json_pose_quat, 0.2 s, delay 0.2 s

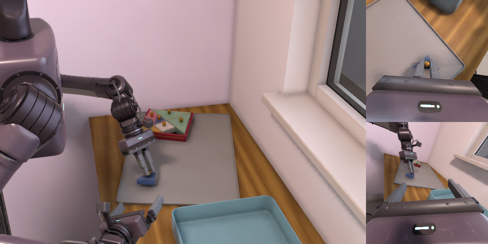R 296 -158 153, 54 84 -7, 78 -46 43, 110. L 374 117 58, 26 -47 -84, -87 -49 0, 13. Base. Camera 137 -1140 959, 23 84 -49, 97 -26 1
{"right": {"position": [0.296, -0.158, 0.153], "rotation": [0.187, -0.548, -0.486, -0.655], "gripper": 0.110}, "left": {"position": [0.374, 0.117, 0.058], "rotation": [0.143, 0.827, -0.487, 0.242], "gripper": 0.013}, "base": [0.000, 0.000, 0.000]}

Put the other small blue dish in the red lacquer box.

{"left": {"position": [0.383, 0.131, 0.109], "rotation": [0.128, 0.856, -0.433, 0.250], "gripper": 0.000}}
